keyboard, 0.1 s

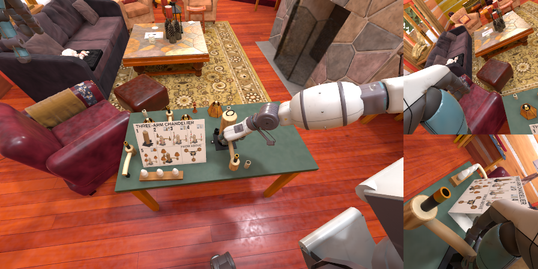R 142 677 461, -3 94 33, -99 2 -13, 14, tips 21 40 152, 33 76 154, 9 74 153. L -392 162 385, 0 100 0, 42 0 -91, 119, tips 22 14 152, 30 -130 154, 6 -130 154. Base. Camera 1449, 0 81 59, 100 0 0

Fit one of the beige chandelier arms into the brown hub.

R> a1 f2 x14
